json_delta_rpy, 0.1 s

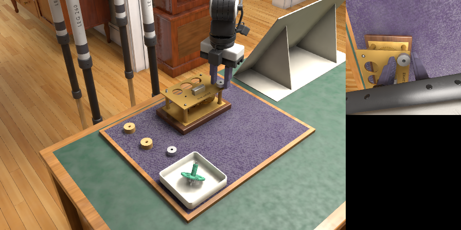R 764 19 112, 0 0 -100, 94 33 0, 32. Base. Camera 1427 -560 697, -66 41 -63, 56 83 -4

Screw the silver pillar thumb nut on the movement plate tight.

{}
